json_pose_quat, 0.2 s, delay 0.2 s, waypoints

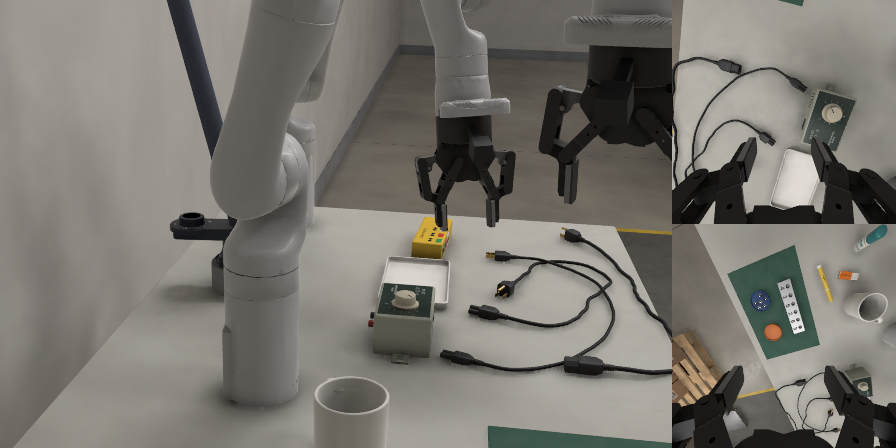R 400 -582 342, 5 2 -100, -89 45 -4, 85. L 330 -164 184, 9 -14 -99, -99 -13 -7, 61. Camera 147 -1324 561, 0 95 -32, 100 1 2
{"right": {"position": [0.400, -0.582, 0.342], "rotation": [0.027, -0.524, 0.851, -0.006], "gripper": 0.085}, "left": {"position": [0.330, -0.164, 0.184], "rotation": [0.025, 0.747, -0.659, 0.081], "gripper": 0.061}}

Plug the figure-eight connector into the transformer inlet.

{"left": {"position": [0.321, -0.196, 0.157], "rotation": [0.026, 0.837, -0.539, 0.089], "gripper": 0.049}}
